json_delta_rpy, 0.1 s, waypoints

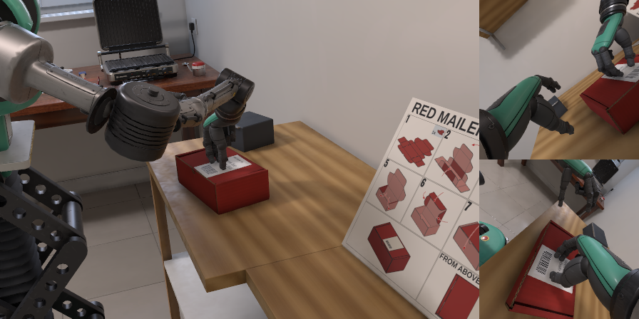R 452 9 87, 1 1 -100, -10 100 1, 31, tips 15 23 125, 23 68 125, 6 69 126, -10 40 66, -21 39 60. L 397 199 129, 62 -11 -78, -77 12 -63, 87, tips 15 4 125, 24 -97 126, 6 -97 126, -10 -40 66, -21 -39 60. Base. Camera 178 -1133 543, 25 90 -36, 95 -30 -8

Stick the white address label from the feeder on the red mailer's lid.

{"right": {"position": {"x": -23.9, "y": -5.6, "z": -5.3}, "rotation": {"roll": 0.0, "pitch": 0.4, "yaw": 0.3}, "thumb": {"thumb_x": 2.9, "thumb_y": 0.6, "thumb_z": 0.1}, "index": {"index_x": 0.0, "index_y": -0.1, "index_z": 0.2}, "middle": {"middle_x": 0.2, "middle_y": 1.0, "middle_z": 0.7}, "ring": {"ring_x": -0.6, "ring_y": 0.0, "ring_z": -0.2}, "little": {"little_x": 0.3, "little_y": 0.0, "little_z": 0.1}}, "left": {"position": {"x": 16.7, "y": 46.3, "z": 4.8}, "rotation": {"roll": 0.3, "pitch": 0.5, "yaw": 0.3}, "grip": 1.00, "thumb": {"thumb_x": 0.1, "thumb_y": 7.9, "thumb_z": -2.2}, "index": {"index_x": 0.0, "index_y": -7.2, "index_z": -0.6}, "middle": {"middle_x": 0.0, "middle_y": -8.8, "middle_z": -0.1}, "ring": {"ring_x": -0.1, "ring_y": 0.3, "ring_z": 0.3}, "little": {"little_x": 0.5, "little_y": -0.3, "little_z": -0.6}}, "base": {"forward": 0.2, "left": -0.3, "turn_left": 0.0}}
